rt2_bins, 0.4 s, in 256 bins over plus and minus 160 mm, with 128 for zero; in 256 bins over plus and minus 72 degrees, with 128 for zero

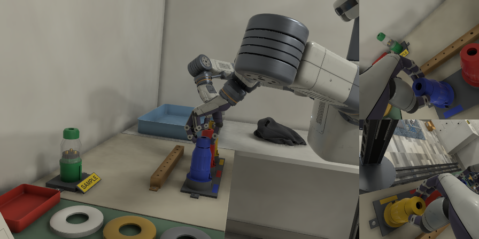R 448 -146 934, 1 -1 -100, -65 76 -1, 34, tips 15 21 124, 24 70 125, 6 71 125, -10 40 59, -21 40 53. L 452 93 934, -1 0 -100, -100 4 1, 35, tips 16 -21 124, 23 -70 125, 6 -71 125, -10 -40 59, -21 -40 53. Camera 374 938 1171, 17 -96 -21, -98 -20 9

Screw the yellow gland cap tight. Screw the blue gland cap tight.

0 128 127 128 129 128 58 199 127 114 133 129 136 130 129 135 131 127 129 126 128 129 127 127 128 127 128 128 58 200 128 124 126 128 130 127 128 130 127 127 127 127 128 128 127
